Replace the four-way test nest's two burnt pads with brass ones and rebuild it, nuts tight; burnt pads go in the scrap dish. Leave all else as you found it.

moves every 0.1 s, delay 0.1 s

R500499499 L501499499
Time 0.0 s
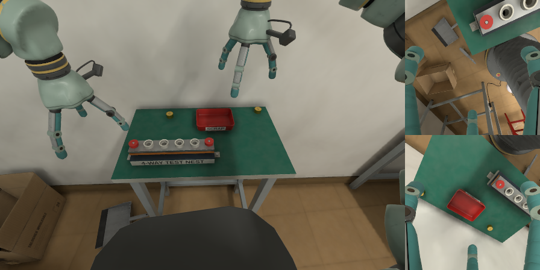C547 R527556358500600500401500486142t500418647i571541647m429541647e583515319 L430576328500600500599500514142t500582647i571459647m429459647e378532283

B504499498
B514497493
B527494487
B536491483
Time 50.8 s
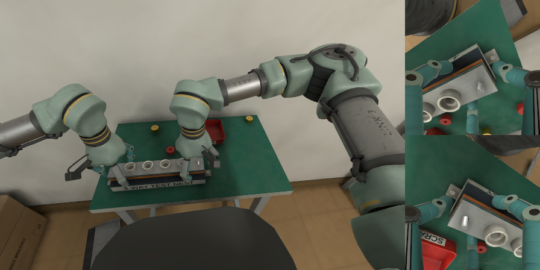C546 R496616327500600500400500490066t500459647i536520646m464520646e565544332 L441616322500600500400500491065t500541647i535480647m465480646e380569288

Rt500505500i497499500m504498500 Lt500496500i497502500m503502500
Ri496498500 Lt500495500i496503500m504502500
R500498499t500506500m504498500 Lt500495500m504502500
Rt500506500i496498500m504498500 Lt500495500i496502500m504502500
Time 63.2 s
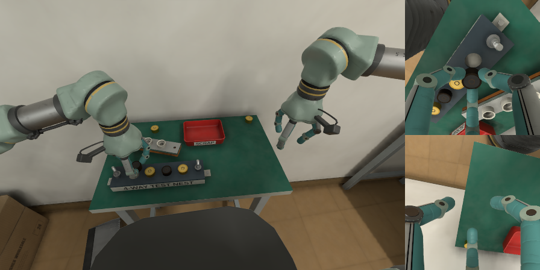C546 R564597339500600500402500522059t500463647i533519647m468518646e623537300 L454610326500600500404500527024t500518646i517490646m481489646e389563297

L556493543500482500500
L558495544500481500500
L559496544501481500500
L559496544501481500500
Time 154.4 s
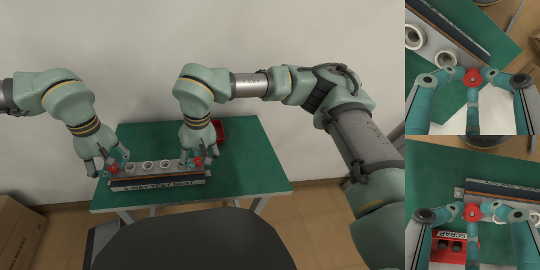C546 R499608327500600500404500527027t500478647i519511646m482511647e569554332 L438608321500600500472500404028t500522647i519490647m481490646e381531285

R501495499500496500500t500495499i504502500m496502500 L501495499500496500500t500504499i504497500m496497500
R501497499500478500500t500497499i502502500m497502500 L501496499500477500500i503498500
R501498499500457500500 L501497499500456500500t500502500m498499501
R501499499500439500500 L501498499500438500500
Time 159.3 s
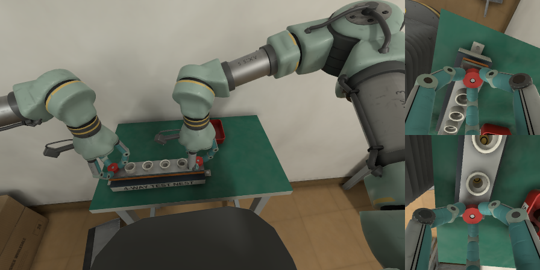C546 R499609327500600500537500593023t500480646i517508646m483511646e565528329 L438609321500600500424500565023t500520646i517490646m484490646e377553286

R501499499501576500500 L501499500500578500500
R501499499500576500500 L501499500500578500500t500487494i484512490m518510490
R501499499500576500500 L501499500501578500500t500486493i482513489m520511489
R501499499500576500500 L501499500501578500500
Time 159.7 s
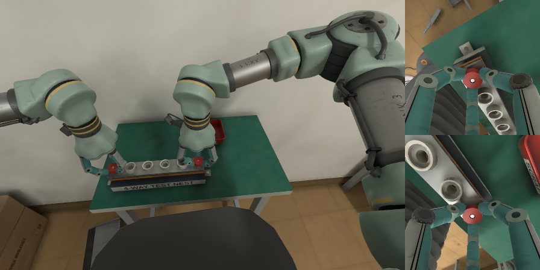C546 R499609327500600500596500530023t500480646i517508646m483511646e567533330 L438609322500600499506501600023t500519646i517490646m484490646e378547286

R501499499500576500500 L501499500501578500500
R501499499500576500500i484495493m513489493 L501499500500578500500m519512489
R500499499500576500500 L501499500500578500500
R500499499500575500500 L501499500500578500500
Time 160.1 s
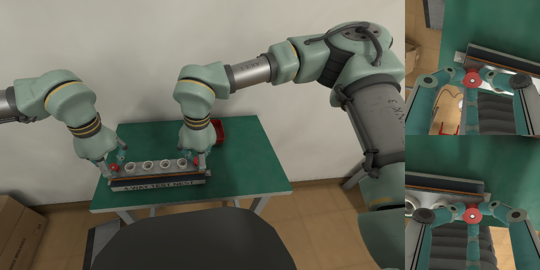C546 R499609327500600500592500461023t500480646i517508646m483511646e568536330 L438609322500600500570500571022t500519646i517490646m484490646e378544286

R500499499500575500500t500512495i483494491m516489491 L501499500501578500500
R500499499500575500500t500513494i480492490m518488490 L501499500501574500500
R500499499501576500500t500515493i479491488m520487488 L501498499500555500500
R500499499501572500500e501513502 L501499499500533500500
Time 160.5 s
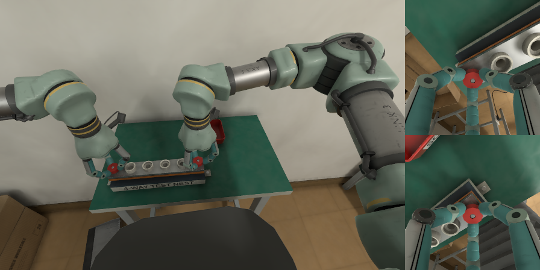C546 R499609327500600500528500404023t500480646i517509646m484511646e568541331 L438609322500600500599500490022t500519646i516489646m483491646e379539285

R500499499500554500500i478492488
R500499499500532500500i478493488m518486488 Li484515489m521510488
hold
Ri477496489m517484489
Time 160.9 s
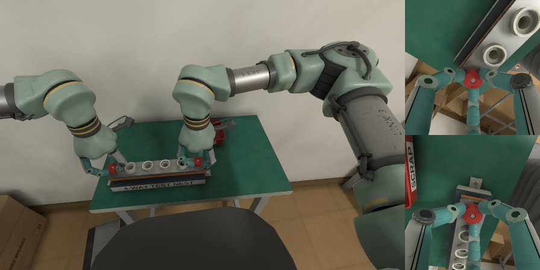C546 R499609327500600500474500404022t500480646i518507646m485512646e568543331 L438609322500600500596500471022t500520646i515489646m483492646e379538285

hold
Li485516489m522508488
R501498499500503501500 L502499499500504500500
R501498499500516501500 L502498499500523500500
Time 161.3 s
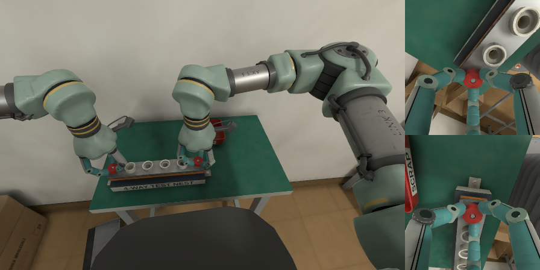C546 R499609327500600500471500404022t500480646i518507646m485512646e568543331 L438609322500600500596500471022t500520646i515489646m483491646e379538285

R501498499500531500500i476497489m516483489 L502498499500545500500
R500499499500543500500 L501498499500564500500i485517489e504488501
R500499499500549500500t501514493i475497488 L501499499500573500500
R500499499501552500500 L501499499500576500500
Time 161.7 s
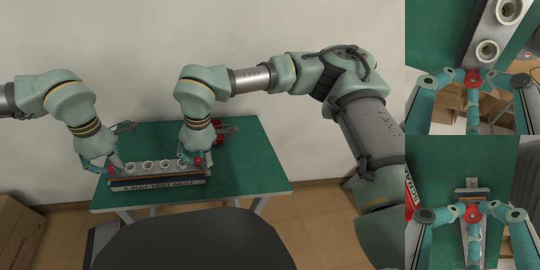C546 R499609327500600500450500414022t500481646i517507646m485512646e569545332 L438609322500600500580500440023t500520646i515489646m483492646e379537285

R500498500501550500500 L501499498500574500500i487518489m523506488
R500498500500538500500t501514494i476499489m516482488 L500498499500556500500i487515490m525503488
Li487518490m526499489
Rt501514494i475503489m514480488 Li488522489m525495490
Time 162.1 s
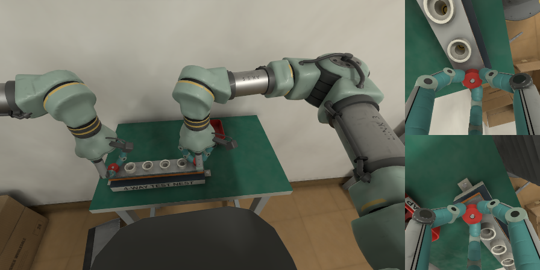C546 R499609327500600500414500449022t500481645i518505646m486513646e568549332 L438609322500600500518500402022t500519645i514487646m481499645e380533285

L501498500i490524489m526493490
Rt501514493i474504488m514478488 Lt499486494i490525489m527492490
Rt501514494
Rt501510495i480499491m513486491 Lt499490495i490518491m520496492
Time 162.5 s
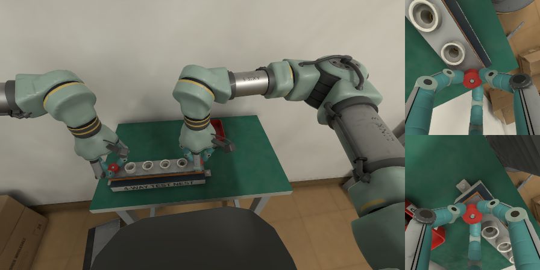C546 R499609327500600500410500456022t500481646i518505646m486513646e569550332 L438609321500600500506500400022t500519645i514486645m482499645e380533285

R500497500t500504499i493500498m504494498 L501497500t500497498i497506498m506500498
R500495500t500499500i501500500m499500500 L501495500t500501500i501500500m499500500
R500493500t500498500i501502500m498501500 L501493500t500502500i502499500m498498500
R500491499t500497500i502503500m497501500 L501490499t500503500i503499500m498497500
R500484499t500496500i502503500m496502500 L501483499t500503500i504498500m497497500
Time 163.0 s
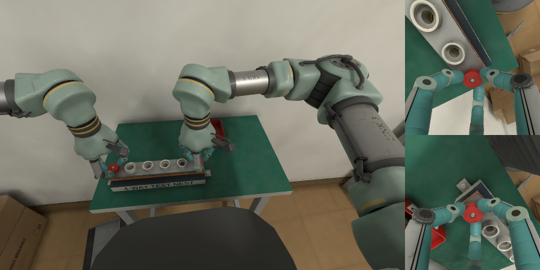C546 R499608327500600500410500457026t500479646i521505647m485515646e569549332 L438608322500600500505500400026t500521646i515485646m479500646e380532285

R501475498t500488500i510510499m488504500 L501475498t500513500i512496500m490488500
R504464497500496500500t500480501i516514500m481507501 L499464497500496500500t500520501i520493501m484483501
R506455495500491500500t500481500i516513500m480507500 L497455494500491500500t500519501i520493501m484483501
R510455493500485500500t500487500m486505500 L494455492500485500500i514495500
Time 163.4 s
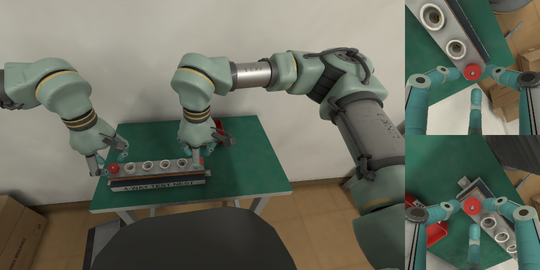C546 R499602327500600500410500456048t500467647i529514646m475518646e569545332 L438602321500600500506500400048t500533646i525481646m471489646e380529284

R512460491500481500500i505504500 L491460489500481500500t500505500i507498500m495494500
R513465491500478500500 L490465488500478500500
R514468491500477500500m499500500 L489468488500477500500
R514469491500477500500 L490469488500477500500
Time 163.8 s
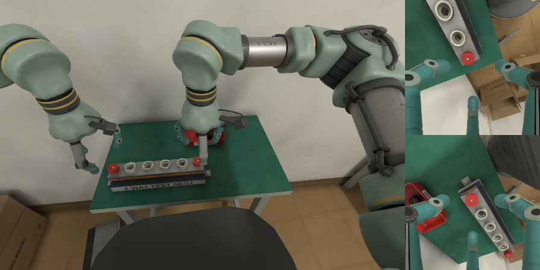C546 R502590325500600500419500441074t500455647i539522647m461523646e572536330 L436590319500600500523500403074t500545647i539477646m461478646e379523278

R513471490500478500500 L491471488500478500500
R511476491500481500500 L492475490500481500500
R509481493500485500500 L494480492500485501500
R506488496
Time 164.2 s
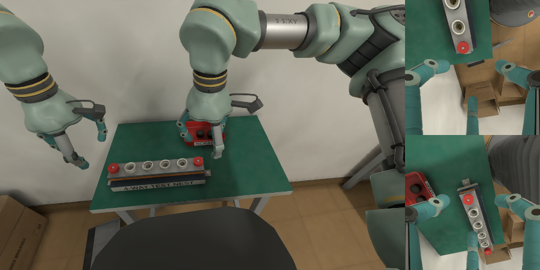C546 R505581323500600500435500424074t500455646i539522647m461523646e575529327 L432581316500600500545500411074t500545647i539477647m461478646e376520273

R504493498 L499493497
hold
hold
hold
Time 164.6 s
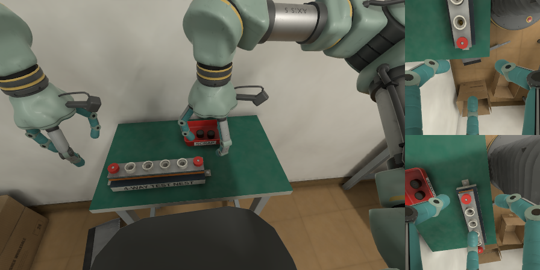C546 R507578322500600500441500419074t500455646i539522647m461523646e576527326 L431578315500600500552500415074t500545647i539477647m461478646e376519271

hold
hold
hold
hold
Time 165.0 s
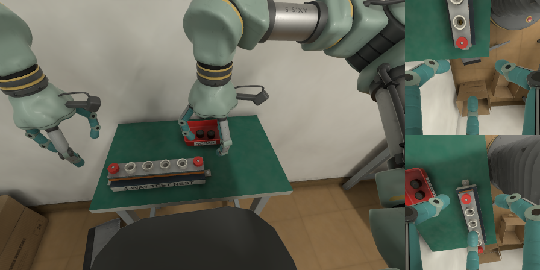C546 R507578322500600500441500419074t500455646i539522647m461523646e576526326 L431578315500600500552500415074t500545647i539477647m461478646e376519271

hold
hold
hold
hold
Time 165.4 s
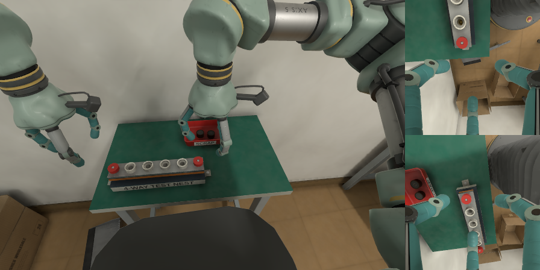C546 R507578322500600500441500419074t500455646i539522647m461523646e576526326 L431578315500600500552500415074t500545647i539477647m461478646e376519271

done
